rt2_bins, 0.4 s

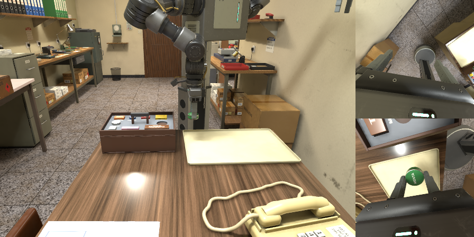R 345 -414 137, 0 0 -100, -83 56 0, 46. L 538 376 567, 0 0 -100, 0 -100 0, 110. Base. Camera 1045 -1031 489, -74 56 -37, 60 80 0

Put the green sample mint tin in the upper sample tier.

0 87 73 148 128 128 128 167 128 128 128 128 128 128 0 128 128 128
